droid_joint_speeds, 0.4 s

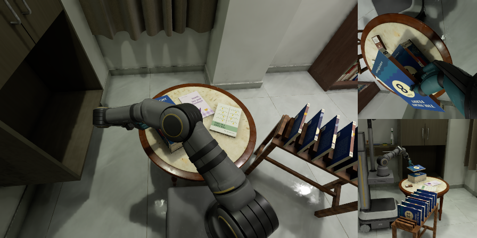R joints -29 63 39 68 -75 97 -43, 461 239 648, 50 -86 -7, -3 6 -100, 6, tips 11 30 104, 19 48 105, 5 48 105. Torso joints 270. Base. Camera 14 156 1234, 60 -3 -80, -5 -100 0

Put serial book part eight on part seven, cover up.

[-0.10, 0.30, -0.12, -0.15, -0.04, -0.15, 0.12, 1.00, 0.000, 0.000, 0.000, 0.000, 0.000, 0.000, 0.000, 0.000, 0.000, 0.000, 0.000, 0.000, 0.000]
